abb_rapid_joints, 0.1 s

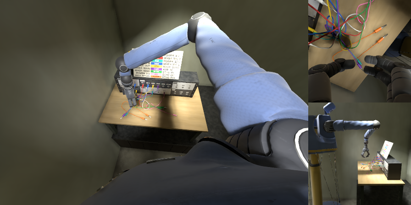R joints 94 22 -114 106 -66 -2 -10, 685 -6 152, 0 3 -100, -100 -5 0, 21, tips 0 -23 158, 15 21 160, -15 22 160. Torso joints 905. Head -19 53. Camera 127 -11 854, 57 -20 -80, -32 -95 1
MoveAbsJ [94.0,22.4,-113.5,106.1,-65.5,-2.1,-10.5], vmax, fine, tool0;
g_MoveTo 21.5;
Set_thumb [0.0,-22.6,158.4];
Set_index [15.2,21.1,159.6];
Set_middle [-15.2,21.6,159.9];
Set_torso [905.4];
Set_head [-18.9,53.0];

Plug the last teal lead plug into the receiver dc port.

MoveAbsJ [93.4,16.9,-115.8,103.5,-63.1,-2.1,-28.6], vmax, fine, tool0;
Set_thumb [0.0,-22.9,158.3];
Set_index [15.2,21.3,159.5];
Set_middle [-15.2,21.4,159.6];
Set_head [-18.8,52.9];
